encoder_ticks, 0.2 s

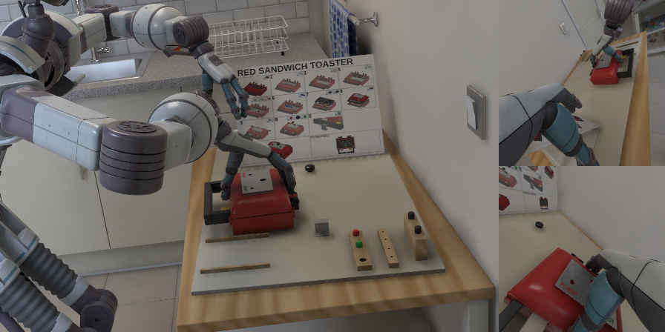R joints 107 46 -97 130 37 -83 82, 618 -82 71, 3 -9 -100, 99 10 2, 119, tips 24 -22 148, 29 138 149, 4 137 153. L joints 109 88 -83 135 84 -52 7, 525 294 179, 0 0 -100, -74 67 0, 115, tips 22 10 153, 30 -125 155, 6 -126 155. Torso joints 435. Base. Camera 703 -1709 754, -6 93 -35, 99 2 -11
3268,2566,950,3524,2467,1100,2982,119,24,-22,148,29,138,149,4,137,153,3285,3047,1100,3588,3002,1457,2128,115,22,10,153,30,-125,155,6,-126,155,435,0,0,2048

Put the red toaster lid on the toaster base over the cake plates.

3268,2578,944,3546,2461,1126,2950,119,18,-10,150,30,121,154,7,121,156,3286,3049,1100,3590,3002,1457,2128,115,22,10,153,30,-125,155,6,-126,155,435,0,0,2048
